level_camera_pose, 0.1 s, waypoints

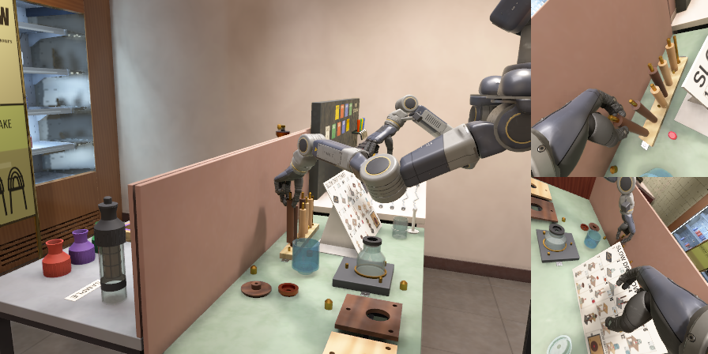R 418 259 1502, 0 100 0, -94 0 -33, 65, tips 15 7 124, 24 87 126, 6 87 125, -10 40 66, -21 39 60. L 89 369 1332, 0 100 0, 57 0 -82, 16, tips 16 -32 124, 23 -64 125, 6 -64 125, -10 -40 61, -21 -40 55. Base. Camera 559, 0 21 98, 100 -1 0
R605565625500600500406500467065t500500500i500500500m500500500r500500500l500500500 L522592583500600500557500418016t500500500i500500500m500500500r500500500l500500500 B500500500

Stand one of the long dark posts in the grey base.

R604565626500600500406500467065t500501500m500501500r500500499l499500499 L526582579500600500558500419002t500486496i499506498m500508497r500500498l500499497 B500501500
